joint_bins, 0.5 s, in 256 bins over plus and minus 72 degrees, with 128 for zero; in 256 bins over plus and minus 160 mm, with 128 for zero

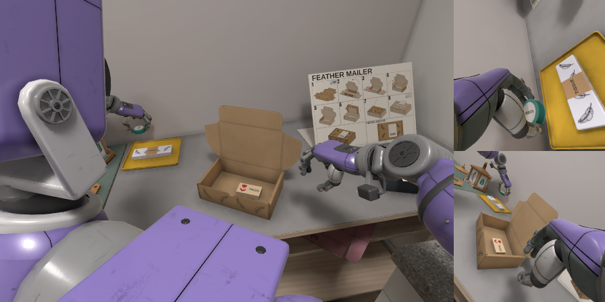R joints 107 81 -75 113 119 -40 -39, 499 -227 174, 19 28 -94, 54 77 34, 35, tips 15 22 124, 24 72 125, 7 72 125, -10 40 66. L joints 112 63 -81 57 105 -48 -59, 645 489 100, 22 26 -94, -77 64 0, 45, tips 15 -17 124, 24 -76 125, 6 -78 125, -10 -43 57. Torso joints 332. Base. Camera 45 -249 558, 72 40 -57, 43 -90 -7

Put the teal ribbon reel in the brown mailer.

128 128 128 128 128 128 128 93 128 128 128 128 128 128 128 128 128 128 128 128 140 137 116 157 108 131 166 79 128 128 128 128 128 128 128 128 128 128 128 128 129 128 128 128
